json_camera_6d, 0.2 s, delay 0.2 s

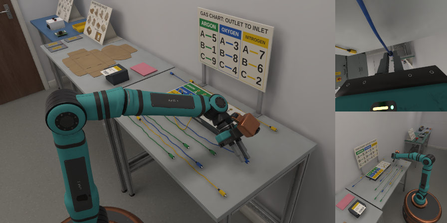R 290 174 1060, 48 86 -19, 84 -37 40, 13. Base. Camera 1717, -8 -81 -57
{"arm": {"position": [0.290, 0.174, 1.060], "rotation": [-0.271, 0.352, 0.896, 0.837, -0.374, 0.400], "gripper": 0.013}, "base": [0.000, 0.000, 0.000]}

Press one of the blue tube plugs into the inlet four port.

{"arm": {"position": [0.272, 0.081, 1.090], "rotation": [-0.240, -0.012, 0.971, 0.939, -0.258, 0.229], "gripper": 0.000}, "base": [0.000, 0.000, 0.000]}
